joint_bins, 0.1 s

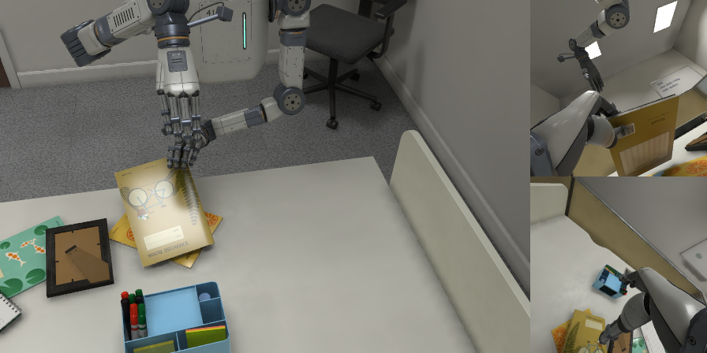R joints 99 35 -63 92 -113 100 -131, 516 -127 1142, 0 0 -100, 100 0 0, 96, tips 15 -12 123, 21 106 124, 4 106 125, -13 107 122, -28 104 102. L joints 17 0 -87 80 -102 -69 111, 367 -178 891, 90 -37 -24, -22 9 -97, 2, tips 16 -38 123, 21 -56 126, 4 -54 124, -12 -50 122, -28 -52 109. Torso joints 553. Camera 1342 -150 1760, -71 15 -69, 19 98 1

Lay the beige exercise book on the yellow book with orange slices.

128 128 128 128 128 128 128 255 128 128 128 128 128 128 128 128 128 128 128 128 128 128 128 124 127 129 127 132 130 125 0 128 128 128 128 128 128 128 128 128 128 128 128 128 128 128 128
